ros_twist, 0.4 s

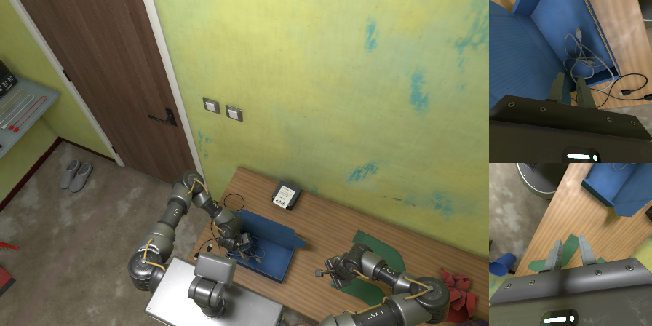R 377 -298 322, -1 17 -99, 71 70 11, 30. L 416 94 173, 34 -14 -93, -59 73 -33, 25. Base. Camera -61 -196 1793, 46 25 -85, 41 -91 -5

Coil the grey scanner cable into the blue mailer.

right_twist: {linear: {x: 0.000, y: 0.000, z: 0.000}, angular: {x: 0.00, y: 0.00, z: 0.00}}
right_gripper: {position: 0.030}
left_twist: {linear: {x: -0.035, y: 0.131, z: -0.047}, angular: {x: -0.17, y: 0.25, z: -0.04}}
left_gripper: {position: 0.028}
cmd_vel: {linear: {x: 0.000, y: 0.000}, angular: {z: 0.000}}
